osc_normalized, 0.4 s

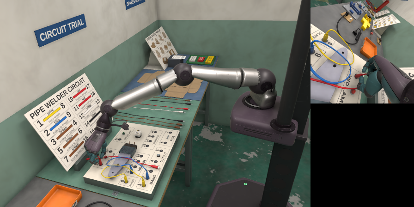R 610 521 844, 12 1 -99, -3 100 0, 5, tips 17 33 106, 18 61 108, 7 44 69, -10 41 62, -21 39 56. Base. Camera -59 1083 1591, 46 -73 -50, -86 -50 -7

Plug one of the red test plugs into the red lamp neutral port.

[0.004, 0.002, 0.114, 0.000, 0.000, 0.000, 0.76, 0.000, -0.002, -0.005, 0.000, 0.000, 0.000, -0.005, 0.005, 0.026, 0.000, -0.005, 0.012, -0.001, 0.001, 0.007, 0.000, 0.000, 0.000]
